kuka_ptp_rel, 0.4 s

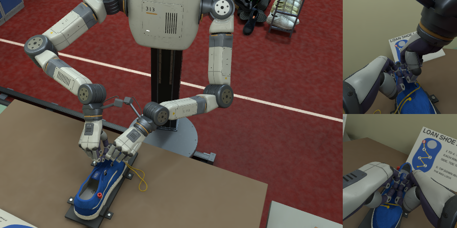R joints 68 40 -74 98 -141 61 -100, 658 -120 984, 16 33 -93, 98 -19 10, 0, tips 18 38 105, 19 52 107, 7 44 71, -10 40 63, -21 39 56. L joints 41 8 -46 87 13 -38 44, 664 -104 991, 37 -54 -75, -82 19 -54, 0, tips 17 -36 107, 19 -50 109, 7 -45 63, -10 -43 56, -22 -42 51. Torso joints 730. Base. Camera 1253 139 1945, -65 -5 -76, -12 99 4

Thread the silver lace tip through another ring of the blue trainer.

R: SET_thumb({thumb_x -0.3, thumb_y -2.5, thumb_z 2.1})
R: SET_index({index_x -0.8, index_y 1.9, index_z 2.0})
R: SET_middle({middle_x 0.1, middle_y 0.1, middle_z -3.9})
R: SET_ring({ring_x 0.1, ring_y 0.0, ring_z -2.9})
R: SET_little({little_x -0.5, little_y -0.2, little_z -1.7})
L: GRIP(7.0)
L: SET_thumb({thumb_x 0.0, thumb_y 3.0, thumb_z -0.2})
L: SET_index({index_x -1.1, index_y -10.0, index_z -1.1})
L: SET_middle({middle_x 0.0, middle_y 1.1, middle_z 6.0})
L: SET_ring({ring_x 0.1, ring_y 1.8, ring_z 3.9})
L: SET_little({little_x -0.7, little_y 1.0, little_z 2.4})
